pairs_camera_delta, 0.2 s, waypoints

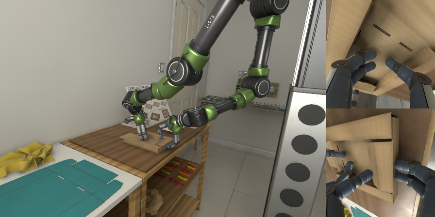R 3 169 951, -47 78 43, 72 61 -32, 36, tips 0 -21 133, 12 31 137, -12 31 137. L -99 160 1012, 24 95 18, 3 -20 98, 16, tips 0 17 145, 12 -16 146, -12 -16 146. Base. Camera 1195, 6 -97 -22

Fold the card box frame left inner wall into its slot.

R: position x=-4 y=+2 z=+2 rotation rx=+0.1 ry=+0.0 rz=+0.3 grip=-1 thumb thumb_x=+0 thumb_y=-9 thumb_z=-3 index index_x=+0 index_y=-2 index_z=-7 middle middle_x=+0 middle_y=-1 middle_z=-7 | L: position x=+1 y=+12 z=+0 rotation rx=+0.4 ry=+0.5 rz=-0.5 grip=+6 thumb thumb_x=+0 thumb_y=+0 thumb_z=+0 index index_x=+0 index_y=-10 index_z=+5 middle middle_x=+0 middle_y=+0 middle_z=+0 | base forward=+0 left=+0 turn_left=+0.0
